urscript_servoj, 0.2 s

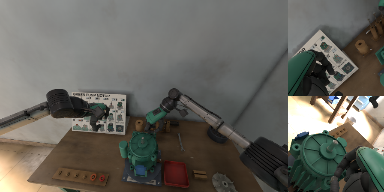R joints 58 20 -59 75 94 -86 -64, 440 -1 232, -13 -1 -99, -35 94 4, 1, tips 18 34 107, 19 55 108, 7 45 65, -10 42 58, -21 41 52. L joints 24 75 -25 137 53 -71 46, 401 231 318, 1 -1 -100, -99 15 -1, 21, tips 17 -22 106, 17 -72 107, 7 -43 74, -10 -40 66, -21 -39 60. Torso joints 375. Base. Camera 98 10 692, 82 9 -57, 11 -99 0
servoj([1.0129, 0.3574, -1.0348, 1.3013, 1.6373, -1.5054, -1.1140]) # right
rq_move(253) # right
set_thumb([0.018, 0.034, 0.107]) # right
set_index([0.019, 0.055, 0.108]) # right
set_middle([0.007, 0.045, 0.065]) # right
set_ring([-0.010, 0.042, 0.058]) # right
set_little([-0.021, 0.041, 0.052]) # right
servoj([0.4112, 1.3097, -0.4394, 2.3830, 0.9257, -1.2418, 0.7976]) # left
rq_move(200) # left
set_thumb([0.017, -0.022, 0.106]) # left
set_index([0.017, -0.072, 0.107]) # left
set_middle([0.007, -0.043, 0.074]) # left
set_ring([-0.010, -0.040, 0.066]) # left
set_little([-0.021, -0.039, 0.060]) # left
set_torso([0.375])
set_base([0.000, 0.000, 0.0000])

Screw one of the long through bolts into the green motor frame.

servoj([1.0062, 0.3520, -1.0378, 1.2862, 1.6348, -1.5021, -1.1256]) # right
rq_move(254) # right
set_thumb([0.019, 0.039, 0.105]) # right
set_index([0.020, 0.050, 0.105]) # right
set_middle([0.007, 0.045, 0.064]) # right
rq_move(198) # left
set_middle([0.007, -0.044, 0.073]) # left
set_ring([-0.010, -0.040, 0.065]) # left
set_little([-0.021, -0.040, 0.059]) # left
set_base([0.000, 0.000, 0.0001])
